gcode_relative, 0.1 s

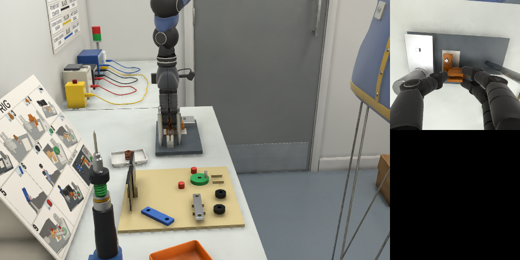R 704 -221 64, -1 0 -100, -7 100 0, 26, tips 0 -25 176, 15 23 178, -15 23 178. Camera 622 989 520, 0 -93 -38, -100 0 -1

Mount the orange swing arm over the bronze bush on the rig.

G91 G1 X0.2 Y-0.1 Z-2.2 A0.0 B0.0 C0.0 S11.0
